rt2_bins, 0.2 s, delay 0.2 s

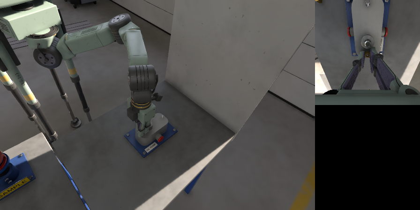R 779 -51 928, 0 0 -100, 97 -25 0, 13. Base. Camera 1012 -368 1501, -32 59 -74, 83 55 7

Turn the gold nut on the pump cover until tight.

0 128 129 128 128 128 84 255 128 128 128
